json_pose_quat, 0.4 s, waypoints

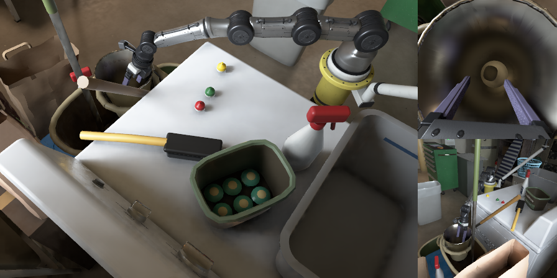R 726 -142 690, 37 -9 -92, -66 -73 -19, 76. Camera 591 666 1637, -11 -49 -86, -99 13 5
{"arm": {"position": [0.726, -0.142, 0.690], "rotation": [0.029, -0.909, 0.369, -0.192], "gripper": 0.076}}

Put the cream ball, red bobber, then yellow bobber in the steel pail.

{"arm": {"position": [0.724, -0.129, 0.740], "gripper": 0.072}}
